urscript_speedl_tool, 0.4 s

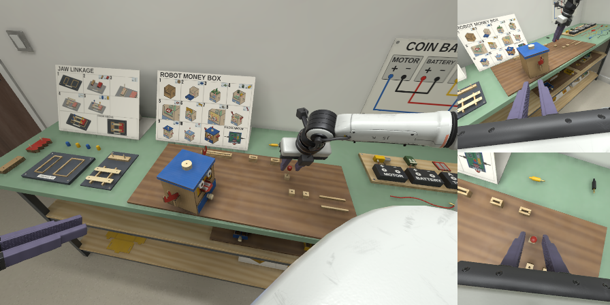R 211 486 502, 0 90 43, 100 1 -2, 39. L -322 398 229, 64 39 66, 72 0 -70, 20. Base. Head -39 40. Camera 556, 0 64 77, 100 0 0

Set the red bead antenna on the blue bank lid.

speedl(in_tool([-0.004, 0.001, 0.017, 0.00, 0.00, 0.00]), a=5) # right
rq_move(255) # right
speedl(in_tool([0.000, 0.000, 0.000, 0.00, 0.00, 0.00]), a=5) # left
rq_move(215) # left
set_base([0.000, 0.000, 0.000])
set_head([0.00, 0.00])
